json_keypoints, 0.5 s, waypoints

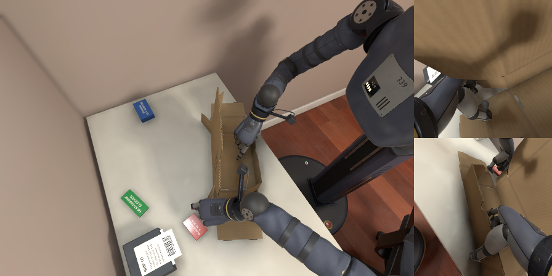R 434 -26 18, -6 -6 -100, 70 71 -8, 68, tips 16 -8 123, 15 106 123, 6 44 74, -10 40 66, -21 39 60. L 596 192 22, -1 -17 -98, -100 6 0, 29, tips 16 -17 107, 16 -77 108, 6 -43 74, -10 -40 66, -21 -39 60. Base. Camera 623 381 776, -4 -52 -85, -100 9 0
{"right": {"points": [440.7, -19.0, 137.1, 403.1, -57.3, 21.2, 464.8, 4.8, 13.9], "thumb": [15.5, -7.9, 122.8], "index": [15.4, 106.1, 123.4], "middle": [6.0, 43.8, 74.4], "ring": [-9.6, 40.4, 66.4], "little": [-21.3, 39.0, 59.8]}, "left": {"points": [597.3, 212.7, 139.8, 571.5, 193.6, 21.6, 620.0, 190.5, 21.5], "thumb": [15.8, -16.7, 106.7], "index": [16.1, -77.0, 107.7], "middle": [6.2, -43.4, 74.0], "ring": [-9.7, -40.2, 66.2], "little": [-21.5, -39.2, 59.7]}, "base": [0.0, 0.0, 0.000]}

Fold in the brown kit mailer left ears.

{"right": {"points": [443.1, -16.4, 122.1, 405.0, -55.0, 9.0, 455.6, -3.8, -2.1], "thumb": [16.5, -7.9, 122.8], "index": [18.1, 91.4, 127.4], "middle": [6.0, 43.9, 73.8], "ring": [-9.7, 40.4, 65.6], "little": [-20.4, 39.0, 59.4]}, "left": {"points": [526.7, 202.9, 136.3, 501.1, 183.7, 18.1, 549.7, 180.7, 18.1], "thumb": [15.7, -16.6, 106.7], "index": [15.5, -77.1, 107.9], "middle": [6.3, -43.4, 74.1], "ring": [-9.8, -40.2, 66.3], "little": [-21.3, -39.2, 59.8]}, "base": [0.1, 0.0, 0.000]}
